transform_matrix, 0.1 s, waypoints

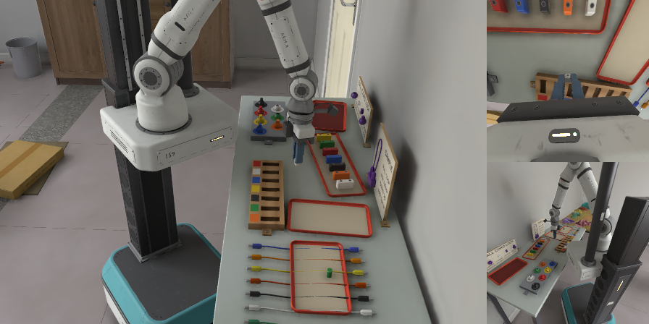R 366 262 91, 0 -1 -100, 92 -39 1, 12. Base. Camera 1222 -523 846, -68 47 -56, 57 82 0
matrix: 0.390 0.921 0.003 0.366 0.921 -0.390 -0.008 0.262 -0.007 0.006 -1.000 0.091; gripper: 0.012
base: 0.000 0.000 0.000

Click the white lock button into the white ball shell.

matrix: 0.354 0.935 -0.005 0.336 0.935 -0.354 0.001 0.279 -0.001 -0.005 -1.000 0.091; gripper: 0.000
base: -0.001 0.000 0.000
